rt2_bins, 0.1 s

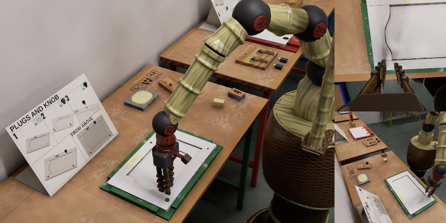R 369 508 75, -1 -1 -100, 4 -100 1, 26. Base. Camera -230 1390 1189, 45 -67 -60, -83 -55 -1

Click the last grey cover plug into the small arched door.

0 138 112 131 128 128 128 205 128 128 128
